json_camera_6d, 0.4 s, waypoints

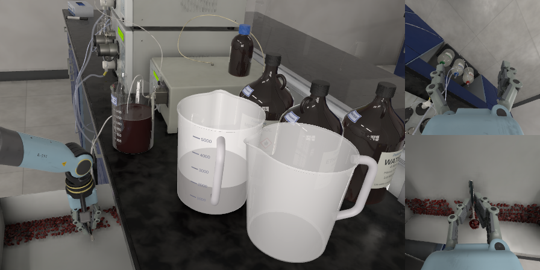R -303 242 1060, -2 80 60, -93 20 -31, 7. L -789 -322 1416, -9 88 46, -91 -26 33, 104. Camera 1425, 8 -88 -46
{"right": {"position": [-0.303, 0.242, 1.060], "rotation": [0.371, 0.563, -0.739, -0.928, 0.204, -0.311], "gripper": 0.007}, "left": {"position": [-0.789, -0.322, 1.416], "rotation": [-0.415, 0.392, -0.821, -0.906, -0.263, 0.333], "gripper": 0.104}}

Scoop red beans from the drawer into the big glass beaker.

{"right": {"position": [-0.292, 0.181, 1.015], "rotation": [0.372, 0.563, -0.738, -0.928, 0.205, -0.312], "gripper": 0.000}, "left": {"position": [-0.789, -0.322, 1.415], "rotation": [-0.415, 0.392, -0.821, -0.906, -0.263, 0.332], "gripper": 0.104}}
